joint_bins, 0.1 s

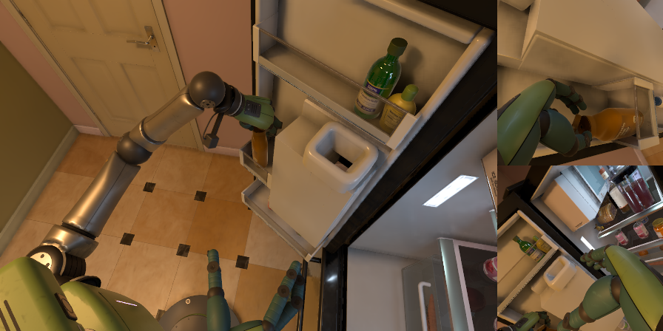R joints 3 130 71 137 -94 80 -10, 342 -135 1495, 81 56 -17, 57 -82 1, 96, tips 15 -12 123, 21 106 124, 4 106 125, -13 107 122, -28 104 102. L joints 92 24 -47 81 66 -95 -16, 636 123 1307, 31 23 -92, -57 82 1, 34, tips 13 -23 124, 23 -72 125, 6 -73 125, -10 -43 57, -22 -41 51. Camera 285 -195 1901, 36 37 -86, 69 -72 -2

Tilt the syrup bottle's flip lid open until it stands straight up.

128 128 128 128 128 128 128 255 128 128 128 128 128 128 128 128 128 128 128 128 128 128 128 122 133 133 139 126 137 134 146 128 126 128 128 128 128 128 127 128 128 127 128 128 128 128
